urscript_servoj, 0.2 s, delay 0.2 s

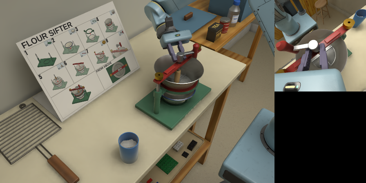R joints 14 40 23 92 -23 126 -9, 467 94 1015, -76 44 -47, 50 87 -1, 22. Torso joints 478. Camera 101 701 1509, 49 -55 -68, -75 -66 0
servoj([0.2410, 0.7009, 0.3999, 1.6017, -0.4060, 2.2028, -0.1572])
rq_move(175)
set_torso([0.478])

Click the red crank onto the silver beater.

servoj([0.2407, 0.7039, 0.3986, 1.6029, -0.4016, 2.1967, -0.1578])
rq_move(139)
